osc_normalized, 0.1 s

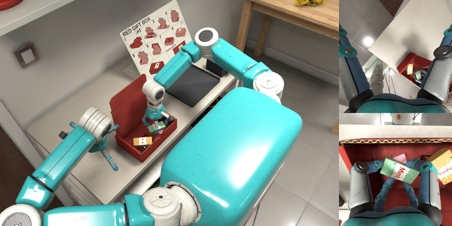R 408 -82 918, 0 0 -100, 69 72 0, 59, tips 0 -40 122, 37 0 122, 0 32 122, -11 0 121. L 385 238 1123, 37 1 -93, 93 1 37, 126, tips 0 105 99, 104 0 100, 0 -104 100, -104 0 100. Base. Camera -148 447 1901, 43 -48 -76, -76 -65 -2

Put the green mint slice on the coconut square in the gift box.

[0.000, 0.000, 0.000, 0.000, 0.000, 0.000, 0.07, 0.000, -0.019, 0.003, 0.023, 0.009, 0.003, 0.006, 0.013, 0.000, -0.022, 0.006, 0.007, 0.000, 0.000, 0.000, 0.000, 0.000, 0.000, -1.00, 0.000, 0.000, 0.000, 0.000, 0.000, 0.000, 0.000, 0.000, 0.000, 0.000, 0.000, 0.000, 0.000, 0.000, 0.000]
